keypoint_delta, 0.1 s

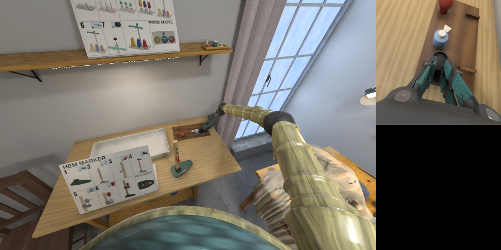R 157 767 800, -55 83 -11, -18 1 98, 20. Camera 819, 0 68 74, 100 0 0

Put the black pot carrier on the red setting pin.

R500477500496500517503500478
